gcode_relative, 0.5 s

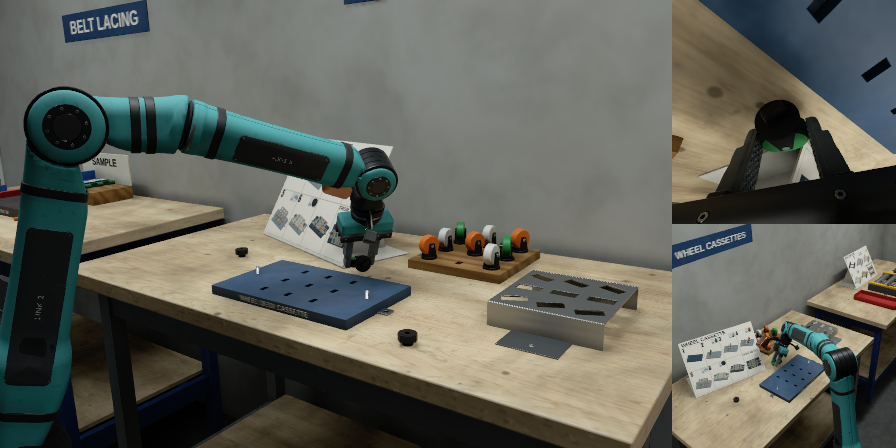R 751 10 37, 9 43 -90, -98 22 1, 44. Camera 89 -1094 420, 47 85 -23, 87 -49 -4

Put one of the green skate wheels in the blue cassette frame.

G91 G1 X-21.6 Y-12.7 Z30.0 A0.0 B-0.1 C-18.9 S33.5
